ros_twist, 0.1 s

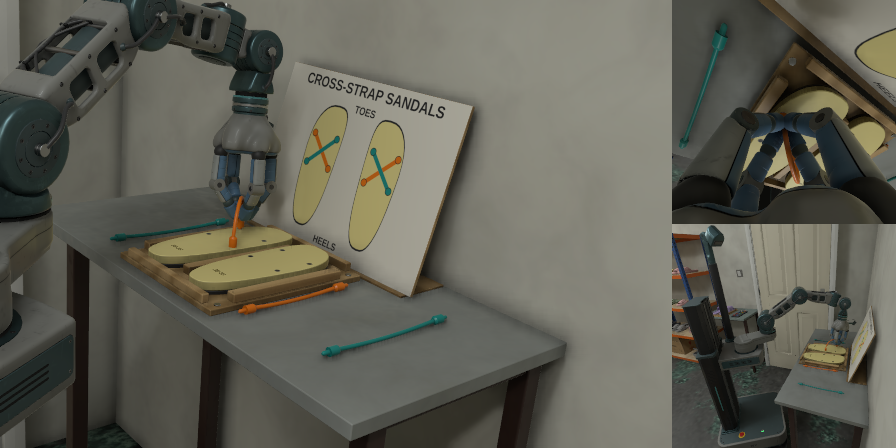R 663 -77 64, -17 -5 -98, -65 -74 15, 3, tips 0 -11 158, 11 0 158, 0 11 157, -11 0 157. Base. Camera -614 -606 490, 92 26 -30, 30 -95 10

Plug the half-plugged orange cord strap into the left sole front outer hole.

twist: {linear: {x: -0.002, y: -0.002, z: -0.030}, angular: {x: 0.00, y: 0.00, z: 0.00}}
gripper: {position: 0.000}
thumb: {thumb_x: 0.000, thumb_y: -0.050, thumb_z: 0.031}
index: {index_x: 0.080, index_y: 0.000, index_z: 0.040}
middle: {middle_x: 0.000, middle_y: 0.060, middle_z: 0.040}
ring: {ring_x: -0.050, ring_y: 0.000, ring_z: 0.040}
cmd_vel: {linear: {x: 0.000, y: 0.000}, angular: {z: 0.00}}
